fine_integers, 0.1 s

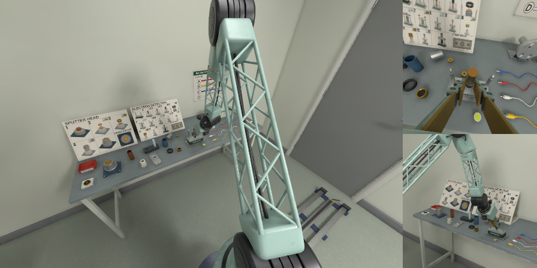R 858 -230 98, 65 0 -76, 0 -100 0, 26. Base. Camera 56 168 776, 69 -39 -61, -49 -87 0
85818,-22983,9759,29471,0,10844,2645,0,0,0

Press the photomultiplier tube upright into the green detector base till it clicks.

85825,-22970,8554,29455,-18,10862,0,2,-2,0
